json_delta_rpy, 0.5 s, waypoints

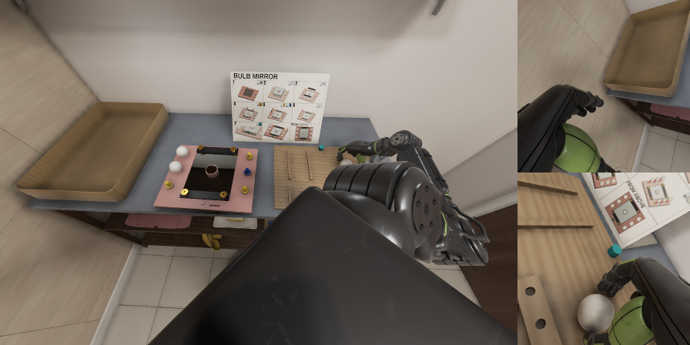R 136 -640 38, 0 0 -100, 99 -14 0, 54, tips 15 13 124, 24 81 125, 6 82 125, -10 40 66, -22 39 59. L 440 272 450, 0 0 -100, -100 0 0, 96, tips 15 12 123, 21 -106 124, 4 -106 125, -13 -107 122, -28 -104 102. Base. Head -44 55. Camera 72 -51 621, 41 -40 -82, -69 -72 0

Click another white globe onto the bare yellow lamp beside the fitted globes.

{"right": {"position": {"x": 0.0, "y": 0.0, "z": -4.8}, "rotation": {"roll": 0.2, "pitch": -0.4, "yaw": 0.0}, "grip": 0.42, "thumb": {"thumb_x": 0.0, "thumb_y": 4.9, "thumb_z": 0.0}, "index": {"index_x": 0.0, "index_y": -6.2, "index_z": 0.0}, "middle": {"middle_x": 0.5, "middle_y": -9.1, "middle_z": 0.0}, "ring": {"ring_x": 0.0, "ring_y": -0.1, "ring_z": 0.0}, "little": {"little_x": 0.2, "little_y": 0.0, "little_z": 0.1}}, "left": {"position": {"x": 0.0, "y": 0.4, "z": -0.1}}, "base": {"forward": 0.0, "left": -0.1, "turn_left": 0.0}, "head": {"pan": 0.1, "tilt": 0.0}}
